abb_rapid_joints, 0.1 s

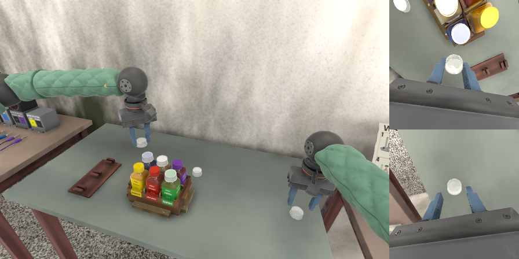R joints -30 98 31 105 96 -89 19, 635 -649 54, 0 0 -100, 0 100 0, 50. L joints 101 20 -83 106 -78 97 -45, 647 -107 166, 0 0 -100, -73 68 0, 36. Torso joints 459. Camera 135 -451 556, 83 24 -50, 29 -96 2
T_ROB_R: MoveAbsJ [-30.2,97.8,31.5,105.4,96.4,-89.0,19.5], vmax, fine, tool0;
T_ROB_R: g_MoveTo 50.0;
T_ROB_L: MoveAbsJ [100.8,19.8,-83.3,106.1,-77.8,96.7,-45.5], vmax, fine, tool0;
T_ROB_L: g_MoveTo 35.9;
Set_torso [459.3];

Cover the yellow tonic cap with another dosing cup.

T_ROB_L: MoveAbsJ [101.4,17.8,-80.9,108.8,-76.0,98.0,-52.9], vmax, fine, tool0;
T_ROB_L: g_MoveTo 31.1;
